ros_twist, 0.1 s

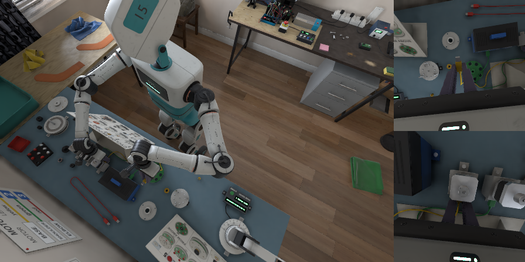R 564 -92 32, 0 0 -100, 18 -98 0, 15. L 470 251 245, 26 5 -96, 18 -98 0, 15. Base. Camera 431 517 1100, -33 -27 -91, -66 75 1

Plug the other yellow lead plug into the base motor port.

right_twist: {linear: {x: 0.000, y: 0.000, z: 0.000}, angular: {x: 0.00, y: 0.00, z: 0.00}}
right_gripper: {position: 0.000}
left_twist: {linear: {x: 0.000, y: 0.000, z: 0.000}, angular: {x: 0.00, y: 0.00, z: 0.00}}
left_gripper: {position: 0.000}
cmd_vel: {linear: {x: 0.000, y: 0.000}, angular: {z: 0.00}}
